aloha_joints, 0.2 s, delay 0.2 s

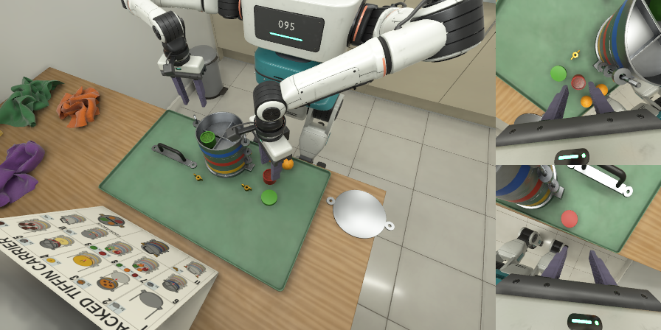R joints 105 64 -93 130 -78 94 -129, 339 -247 82, 0 0 -100, 26 -97 0, 55. L joints 124 20 -126 95 -57 68 22, 462 102 74, -1 1 -100, -59 -81 0, 51. Torso joints 305. Base. Camera 782 253 679, -42 -30 -85, -47 88 -7
[2.172, 0.345, -2.206, 1.664, -0.998, 1.187, 0.386, 0.40, 1.834, 1.122, -1.631, 2.263, -1.366, 1.632, -2.259, 0.43, 0.305, 0.000, 0.000, 0.000]

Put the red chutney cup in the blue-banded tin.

[2.152, 0.339, -2.223, 1.673, -1.018, 1.151, 0.397, 0.40, 1.835, 1.122, -1.629, 2.262, -1.364, 1.634, -2.260, 0.43, 0.304, 0.000, 0.000, 0.000]
